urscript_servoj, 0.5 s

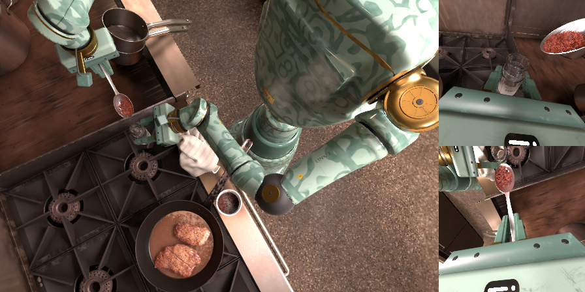R joints 102 30 -92 75 138 -124 3, 528 -203 1301, -1 -8 -100, 100 -9 0, 10. L joints 69 9 -100 90 17 -74 114, 542 -81 1142, 87 -32 -38, -34 -94 0, 42. Torso joints 539. Camera 451 241 1907, -13 -22 -97, -87 48 1
servoj([1.7861, 0.5151, -1.6064, 1.3074, 2.4161, -2.1585, 0.0589]) # right
rq_move(231) # right
servoj([1.1981, 0.1531, -1.7470, 1.5735, 0.2982, -1.2966, 1.9894]) # left
rq_move(158) # left
set_torso([0.539])

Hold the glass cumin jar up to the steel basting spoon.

servoj([1.8196, 0.3819, -1.6796, 1.2385, 2.4442, -2.2148, 0.1397]) # right
rq_move(255) # right
servoj([1.1978, 0.1526, -1.7466, 1.5738, 0.2981, -1.2978, 1.9893]) # left
rq_move(185) # left
